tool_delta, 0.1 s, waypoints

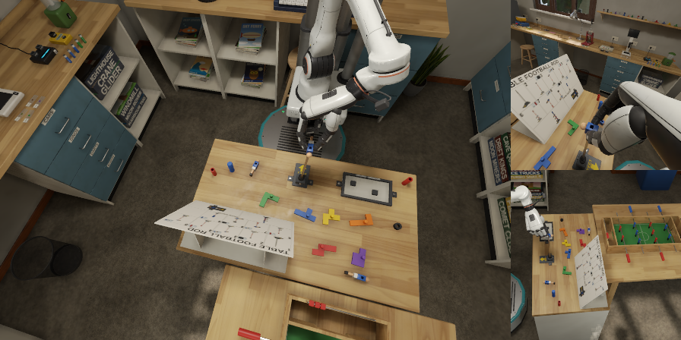R 139 665 374, -10 91 -40, -98 -2 20, 2, tips 21 51 176, 22 85 177, 9 64 89, -14 61 79, -31 60 72. Base. Camera 958, -5 91 40, 100 6 0

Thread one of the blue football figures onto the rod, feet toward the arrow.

R490499523500500500498t502514496i502487496m500500500r500500500l501499501 B500500500
